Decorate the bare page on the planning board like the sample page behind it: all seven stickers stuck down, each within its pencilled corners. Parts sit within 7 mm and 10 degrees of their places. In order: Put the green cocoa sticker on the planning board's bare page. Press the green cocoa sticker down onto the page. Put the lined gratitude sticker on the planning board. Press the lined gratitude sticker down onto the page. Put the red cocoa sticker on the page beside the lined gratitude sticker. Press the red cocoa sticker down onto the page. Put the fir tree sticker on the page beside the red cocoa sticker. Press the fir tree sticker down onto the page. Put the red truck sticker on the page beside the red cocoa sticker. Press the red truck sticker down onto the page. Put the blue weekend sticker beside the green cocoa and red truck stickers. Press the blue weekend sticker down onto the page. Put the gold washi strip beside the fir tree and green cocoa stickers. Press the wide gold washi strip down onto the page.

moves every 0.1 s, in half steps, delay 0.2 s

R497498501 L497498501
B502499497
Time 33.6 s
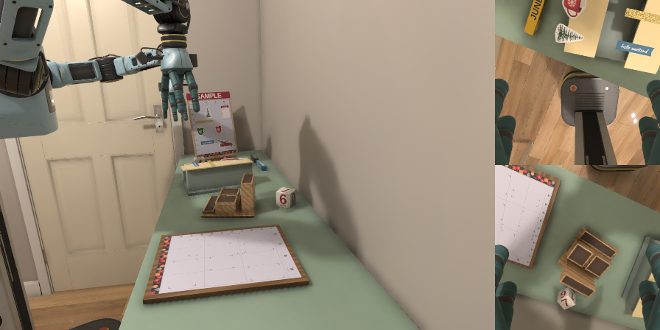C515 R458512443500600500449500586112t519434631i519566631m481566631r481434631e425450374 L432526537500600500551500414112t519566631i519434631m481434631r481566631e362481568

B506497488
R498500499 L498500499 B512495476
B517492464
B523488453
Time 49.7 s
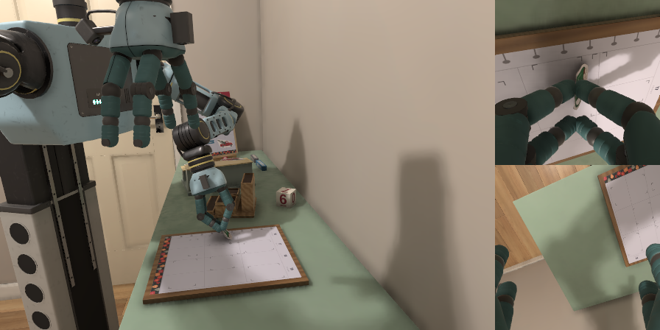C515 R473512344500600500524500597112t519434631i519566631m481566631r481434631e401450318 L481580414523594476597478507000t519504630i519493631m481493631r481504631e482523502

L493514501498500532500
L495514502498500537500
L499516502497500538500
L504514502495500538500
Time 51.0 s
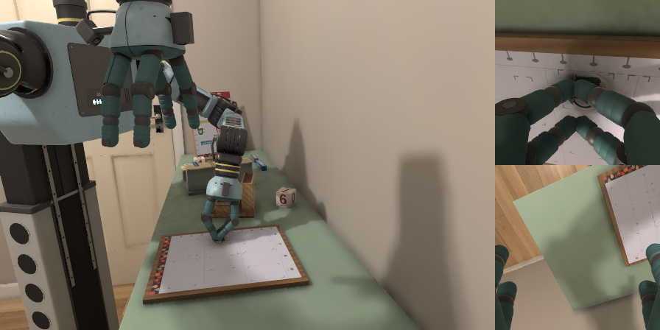C515 R473512344500600500524500597112t519434631i519566631m481566631r481434631e401451318 L480584414482595473598521507000t519503630i519492631m481493631r481504631e481524504

Lt500501500m500501500r500499500
Lt500501500i500497499r500499499
Lt500501500
Li500497499
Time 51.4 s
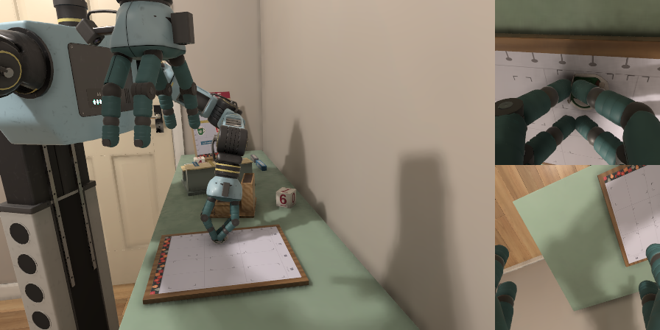C515 R473512344500600500524500597112t519434631i519566631m481566631r481434631e401451318 L480584414482595473598521507000t519502629i519488631m481491631r481505631e481524504

hold
hold
hold
hold
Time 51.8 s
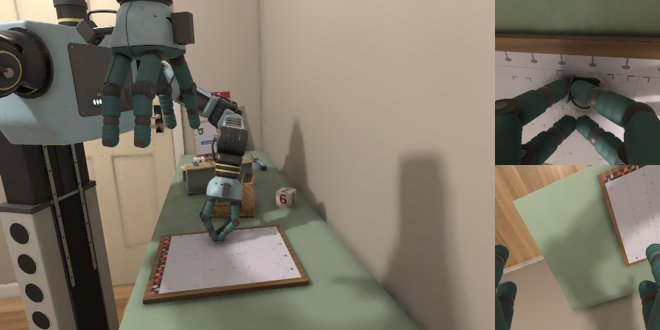C515 R473512344500600500524500597112t519434631i519566631m481566631r481434631e401451318 L480585414482595473598521507000t518502629i519486631m481492631r481506631e481524504

Li500496500
hold
Li500496500
Li500496500
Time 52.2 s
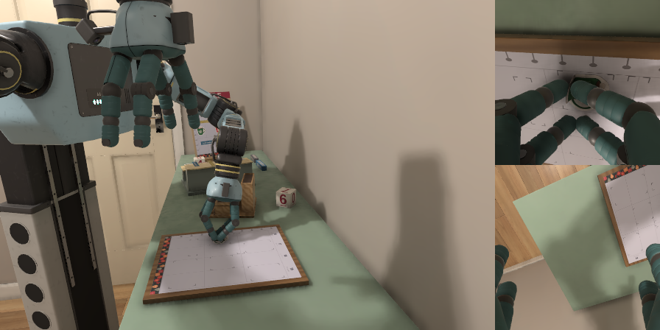C515 R473512344500600500524500597112t519434631i519566631m481566631r481434631e401451318 L480585414482594473598521507001t518502629i519484631m481492631r481506631e480524504

Li500495500
Li500495501
Li500494501
Li500494501
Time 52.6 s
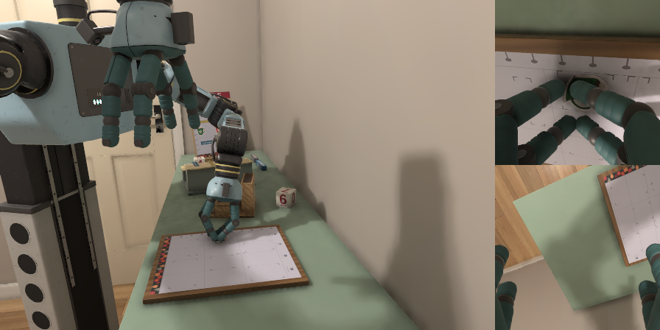C515 R473512344500600500524500597112t519434631i519566631m481566631r481434631e401451318 L480585414482594473598521507005t518502629i519480631m481492631r481506631e480524504

Li500495500
Li500496500
L496498503501498498500i500497500
L498490504501492494500
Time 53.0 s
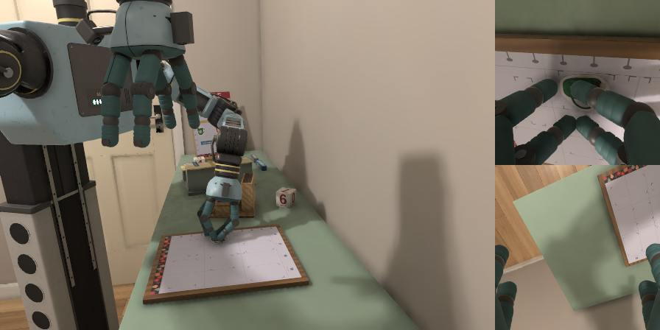C515 R473512344500600500524500597112t519434631i519566631m481566631r481434631e401450318 L480584414482594473597521507012t518502629i519474632m481492631r481506631e480524504

L505484504500488491500
L514486503499490488500i500499500
L520496501501496489500i500498499
L520508501501500489500
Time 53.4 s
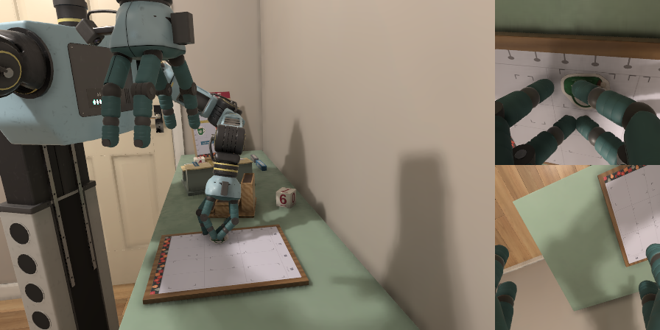C515 R473512344500600500524500597112t519434631i519566631m481566631r481434631e401451318 L481583414486595472598518512015t519503629i519472632m481492631r481506631e481524505

L513514500502500492500
L508514502i500499500
L502512501
L499508502501500494500
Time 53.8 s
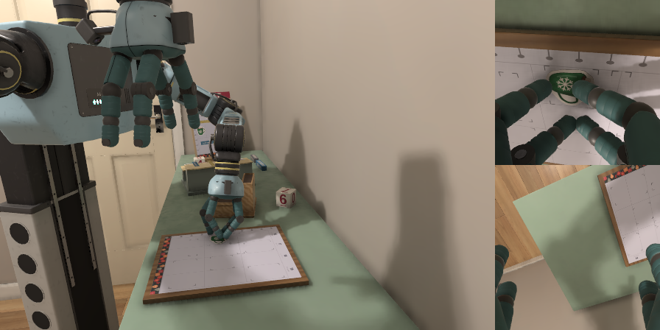C515 R473512344500600500524500597112t519434631i519566631m481566631r481434631e401450318 L484584414491596473598513513016t519503629i519471631m481492631r481506631e481524505

L496506503503500486500
L493502501504500473500e504496495
L493500501503500466500
L493500501503500470500
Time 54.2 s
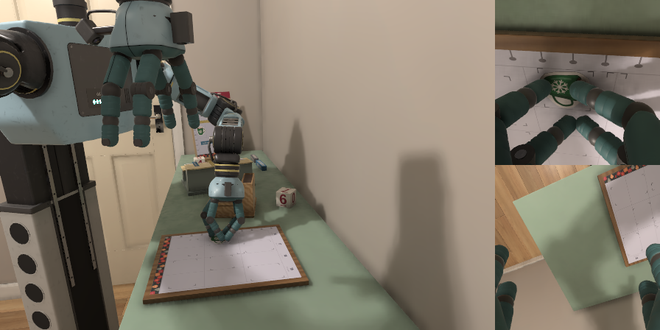C515 R473512344500600500524500597112t519434631i519566631m481566631r481434631e401450318 L484585414496596474599508513015t518501628i519470631m481492631r481506631e481523504

L495498502502500479500i500501501
L497494501500500487500i500500501
L499482502501500489500i500500501
L499464502501500489500
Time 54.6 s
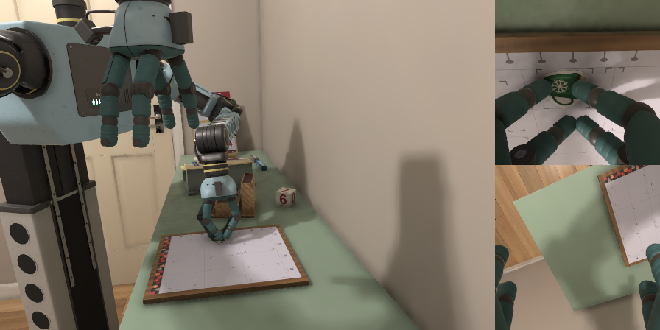C515 R473512344500600500524500597112t519434631i519566631m481566631r481434631e401451318 L483584414510596476599493513016t519503629i519470630m481492631r481506631e482523503

L497456501501500489500
L495466502
L496482503
hold
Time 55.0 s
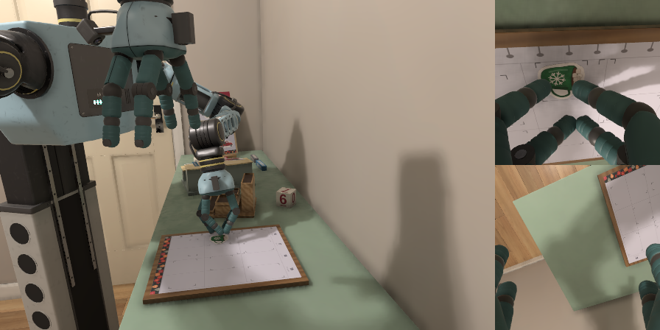C515 R473512344500600500524500597112t519434631i519566631m481566631r481434631e401451318 L484579414516596476598487513017t519503629i519470631m481492631r481506631e483521503

hold
hold
L500478509t500510502i500513500m500493500r500509500
L505456518500504500500t500523502i500503500m500481500r500521500
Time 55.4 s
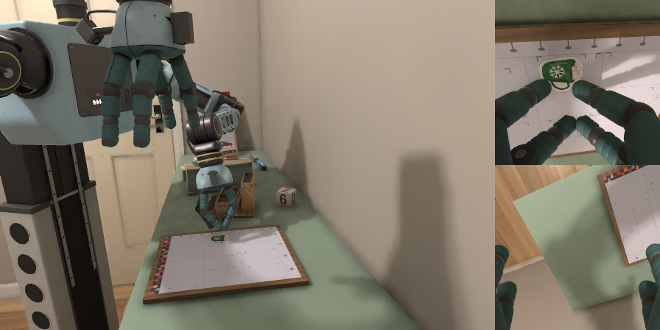C515 R473512344500600500524500597112t519434631i519566631m481566631r481434631e401451318 L484577414516596476598486513017t519503629i519470631m481492631r481506631e483521503

L516430541500510500500t500522501
L527416564500516500500
L534412590500520500500
L540418606500524500500e479432612
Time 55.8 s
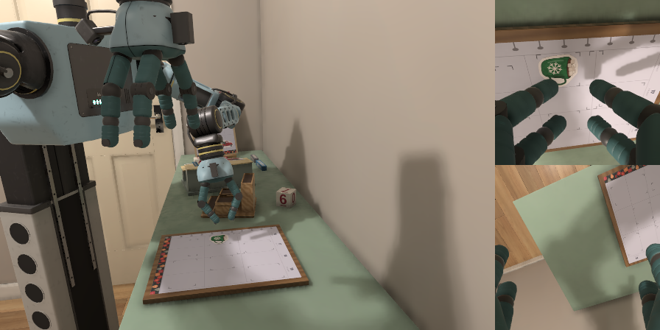C515 R473512344500600500524500597112t519434631i519566631m481566631r481434631e401451318 L485570417516596476599486510033t519524631i519475631m481477632r481523631e484516509

L541430620500526500500e462430619
L541440627501528498500
L538448632501530498500
L534454635501532498500
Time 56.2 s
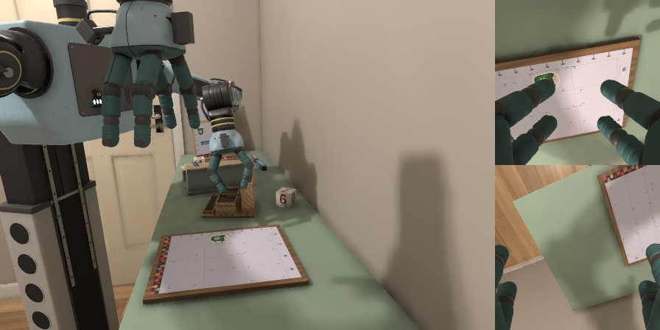C515 R473512344500600500524500597112t519434631i519566631m481566631r481434631e401450318 L492557434512596473599486497037t519527631i519473631m481473631r481527631e478506528

L528462638501534498500
L525468641499534497500
L518474642500536496500
L512478644498536495500
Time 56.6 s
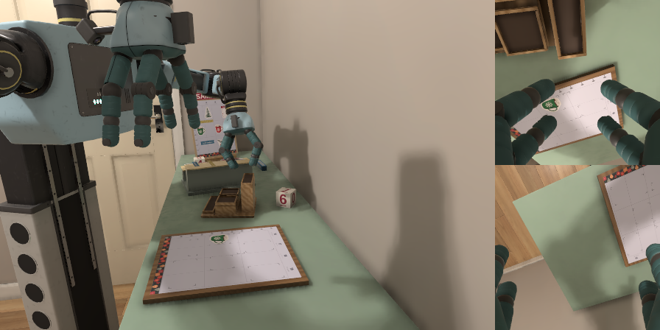C515 R473512344500600500524500597112t519434631i519566631m481566631r481434631e401450318 L497550456509595472597485479037t519527631i519473631m481473631r481527631e463496545

L508484644499536493500
L503486644497536492500
L496492645495538491500
L490494644495538488500e392458521
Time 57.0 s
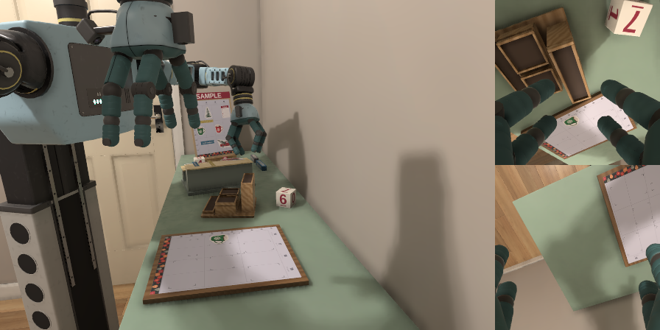C515 R473512344500600500524500597112t519434631i519566631m481566631r481434631e401450318 L499546480506595469590482460037t519527631i519473631m481473631r481527631e444487555

L484500643493538488500
L479502643492536485500
L473508642489536486500
L467512642488536483500
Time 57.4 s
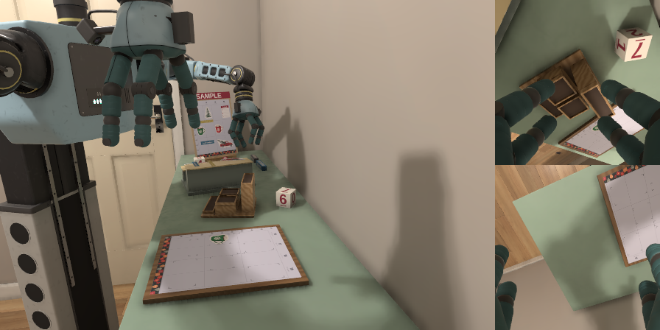C515 R473512344500600500524500597112t519434631i519566631m481566631r481434631e401450318 L498546503505593464578474443037t519527631i519473631m481473631r481527631e427480558

L461516639486536484500e440494495
L458520637484534483500e451506496
L454524636480534481500e463516498
L449528633478534481500
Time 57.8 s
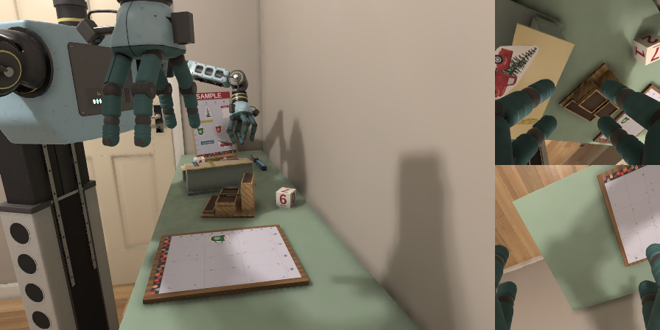C515 R473512344500600500524500597112t519434631i519566631m481566631r481434631e401451318 L493548526505590456563463432037t519527631i519473631m481473631r481527631e416479558

L444534628477532482500
L439542626477530484500
L437550620474530485500
L435558615474528485500
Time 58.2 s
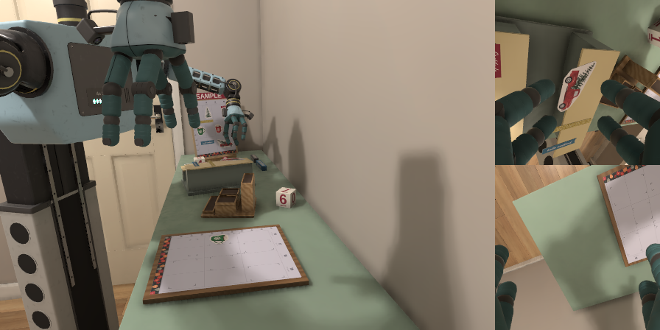C515 R473512345500600500524500597112t519434631i519566631m481566631r481434631e401450318 L485552548505582443546448428037t519527631i519473631m481473631r481527631e414482558

L435572602473526487500
L441580585474522490500
L459574560479518492500
L482558538490514493500
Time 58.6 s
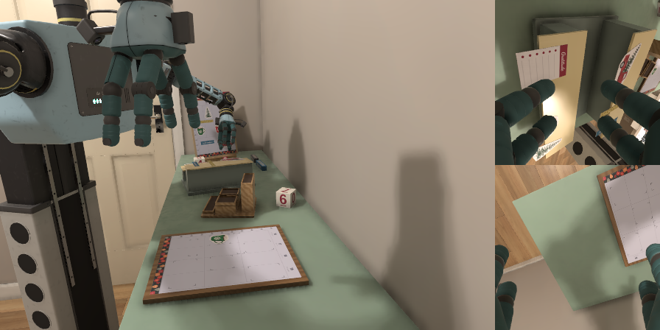C515 R473511345500600500524500597112t519434631i519566631m481566631r481434631e401450318 L474563566502571430530433433037t519527631i519473631m481473631r481527631e426489559

L498536521498510495500
hold
hold
hold
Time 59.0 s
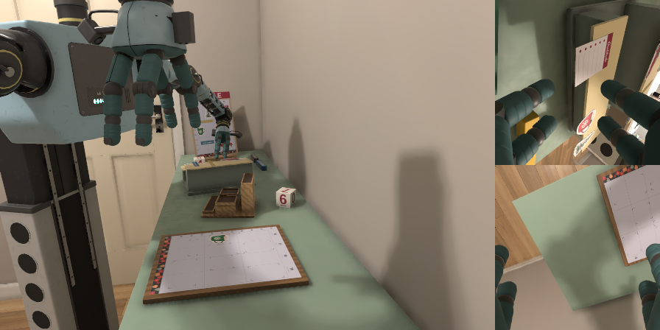C515 R473512345500600500524500597112t519434631i519566631m481566631r481434631e401450318 L471572573499565424523427436037t519527631i519473631m481473631r481527631e445496555

hold
L499500497
hold
hold
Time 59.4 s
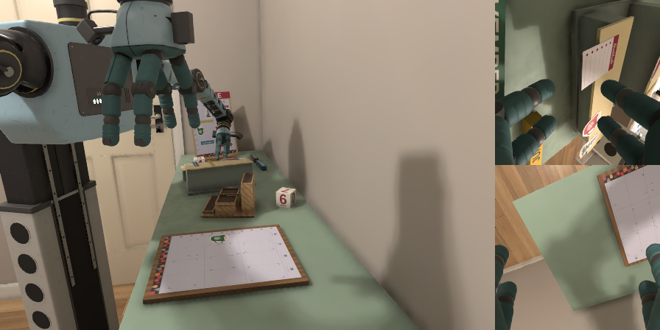C515 R473511345500600500524500597112t519434631i519566631m481566631r481434631e401450318 L471572573499566425523427436037t519527631i519473631m481473631r481527631e445496555

hold
hold
L501506480t500495500i500505500m500506500r500495500
L507514463500502500500
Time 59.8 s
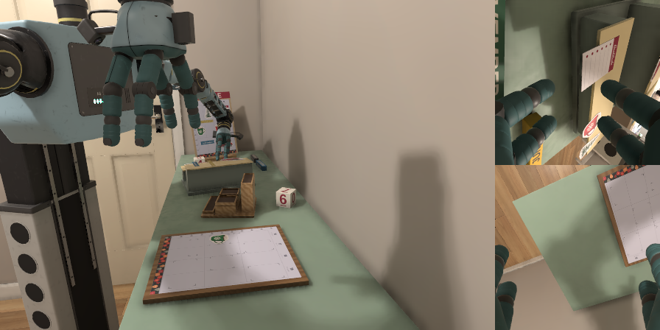C515 R473512345500600500524500597112t519434631i519566631m481566631r481434631e401450318 L471573573499566425523427436037t519527631i519473631m481473631r481527631e445496555

L511516454t500495500i500505500m500506500r500495500
L511512459t500495500i500505500m500506500r500495500
L509504473t500495500i500505500m500506500r500495500
L505500485t500495500i500505500m500506500r500495500
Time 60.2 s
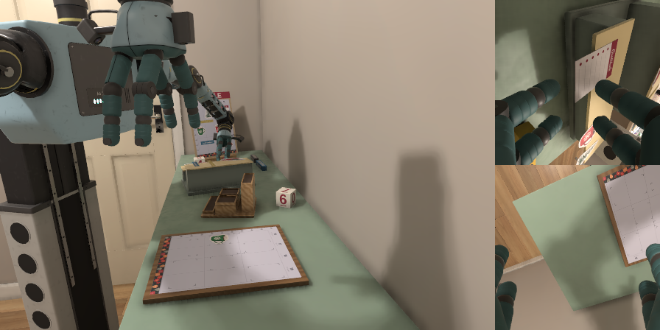C515 R473512345500600500524500597112t519434631i519566631m481566631r481434631e401450318 L472575567498565424522427436026t519521631i519479631m481479631r481521631e441493556

Lt500495500i500505500m500506500r500495500
Lt500495500i500505500m500506500r500495500
L498494499t500495500i500505500m500506500r500495500
L498492499t500495500i500505500m500506500r500495500e499492502
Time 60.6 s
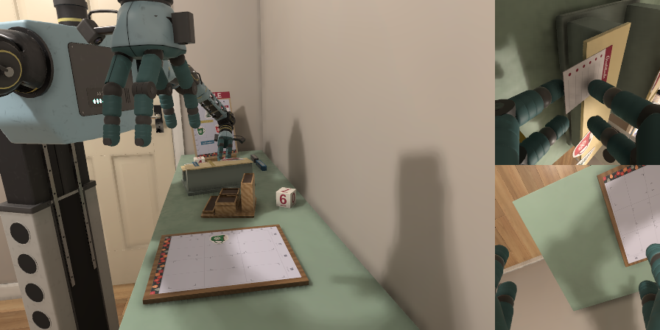C515 R473512345500600500524500597112t519434631i519566631m481566631r481434631e401450318 L473575565498566425522427436014t519515631i519484631m481486631r481516631e439493557

L498492499t500495500i500505500m500506500r500495500
L496492498t500495500i500505500m500506500r500495500
Lt500495500i500505500r500495500
Lt500495500i500505500r500495500
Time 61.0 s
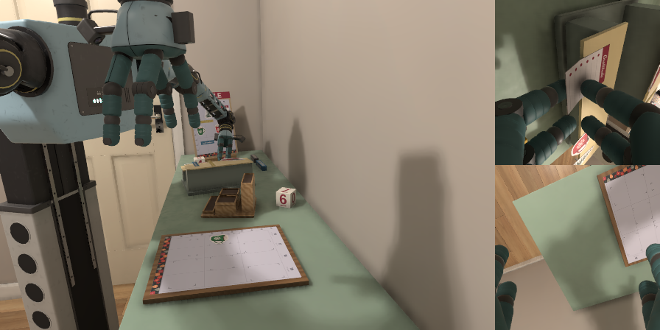C515 R473512345500600500524500597112t519434631i519566631m481566631r481434631e401450318 L473574565498566425522427436002t519509631i519490631m481493632r481510631e439492557

Lt500498499i500503499m500504498r500497499
Lt500495497i500509496m500510495r500492496
Lt500491495i500514492m500516491r500486492
Lt500490495i500516492m500517491r500484492
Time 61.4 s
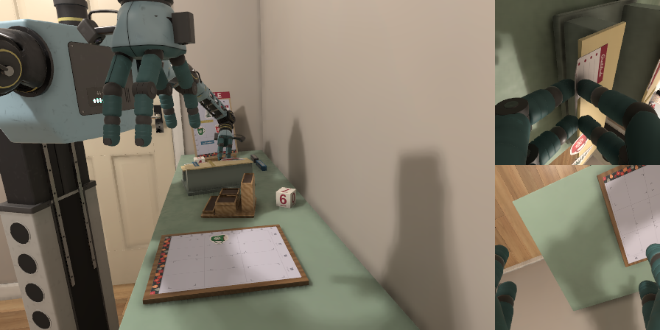C515 R473512345500600500524500597112t519434631i519566631m481566631r481434631e401450318 L473574565498566425522427436000t519506631i519492631m481495631r481508631e438492557

hold
hold
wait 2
L497496496
hold
